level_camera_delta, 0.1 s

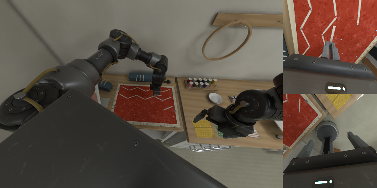R 292 410 105, 0 100 0, 85 0 -53, 110. L 107 623 415, 0 100 0, -3 0 -100, 6. Base. Head 32 56. Camera 1518, 0 83 56, 100 0 0

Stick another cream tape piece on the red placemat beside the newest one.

R500500500 L511517460500535500501
